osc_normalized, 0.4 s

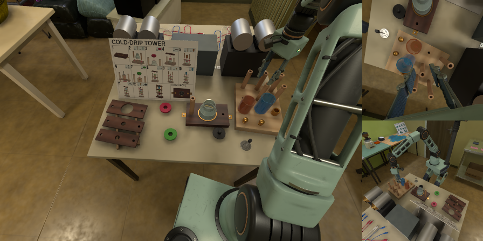R 585 -27 206, -1 0 -100, 64 77 -1, 45. Base. Camera -16 156 696, 49 16 -86, 32 -95 0

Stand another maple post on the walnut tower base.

[0.092, -0.158, -0.143, 0.011, -0.006, -0.001, 0.35, 0.000, 0.000, 0.000]
